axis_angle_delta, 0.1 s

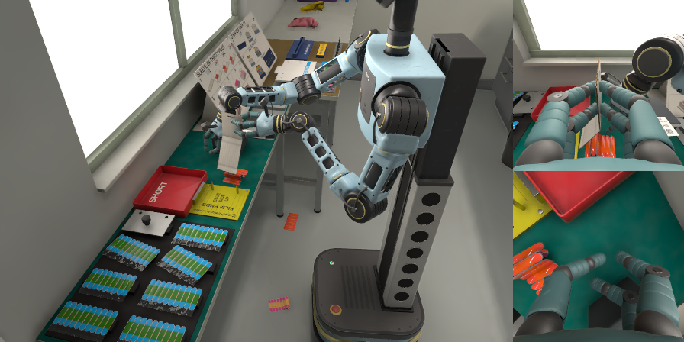R 613 -106 858, 30 13 -94, 68 -72 12, 12, tips 18 2 126, 19 30 131, -19 -4 121, -19 -73 128. L 512 -23 1023, 96 -22 -17, -23 -97 0, 0, tips 19 6 129, 19 -5 129, -19 -4 130, -19 7 129. Base. Camera 335 1083 1675, 9 -79 -60, -100 -8 -3

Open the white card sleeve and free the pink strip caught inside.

right position: 0.0 0.2 0.7; rotation: 0.03 0.06 1.00 1.0; gripper: 2.8; thumb: 0.0 -2.9 0.5; index: 0.0 0.3 0.0; middle: 0.0 3.8 1.0; ring: 0.0 3.9 0.3
left position: 0.2 0.8 0.3; rotation: 0.54 -0.20 -0.82 2.5; thumb: 0.0 -2.6 -1.8; index: 0.0 3.9 -3.7; middle: -0.1 3.7 -3.2; ring: -0.1 -3.8 -3.1
base: 0.0 0.0 0.0
